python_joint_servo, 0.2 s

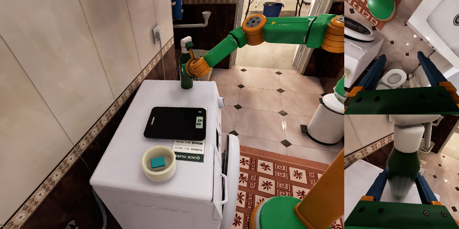R joints 80 72 -109 68 35 -83 -61, 288 -621 91, -19 -87 -45, -98 21 0, 59. L joints 153 41 -133 77 -49 105 -156, 346 252 299, 0 0 -100, 0 100 0, 80. Torso joints 801. Camera 652 84 513, -27 -70 -66, -90 43 -9
right.servo_j([1.388, 1.255, -1.911, 1.190, 0.613, -1.455, -1.072])
right.gripper.move(0.059)
left.servo_j([2.668, 0.713, -2.325, 1.337, -0.860, 1.839, -2.731])
left.gripper.move(0.080)
torso.move(0.801)

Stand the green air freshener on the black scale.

right.servo_j([1.390, 1.255, -1.910, 1.190, 0.614, -1.458, -1.076])
right.gripper.move(0.049)
left.servo_j([2.668, 0.714, -2.326, 1.338, -0.861, 1.839, -2.731])
